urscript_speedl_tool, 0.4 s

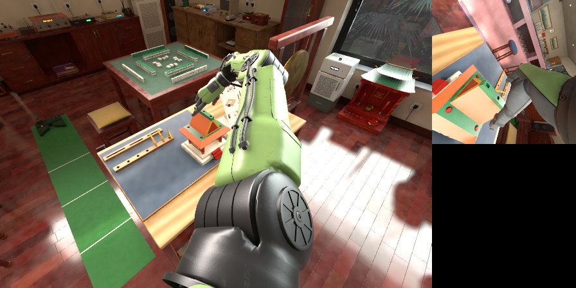R -51 475 668, -32 89 32, -72 -1 -70, 71, tips 15 -12 123, 15 104 124, 6 44 76, -10 40 66. Base. Head -70 46. Camera 729, 0 72 69, 100 0 0

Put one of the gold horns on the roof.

speedl(in_tool([-0.007, 0.000, -0.013, 0.00, 0.00, 0.00]), a=5)
rq_move(66)
set_thumb([0.000, 0.000, 0.000])
set_index([0.000, 0.000, 0.000])
set_middle([0.000, 0.000, 0.000])
set_ring([0.000, 0.000, 0.000])
set_base([0.000, 0.000, 0.000])
set_head([0.00, 0.00])
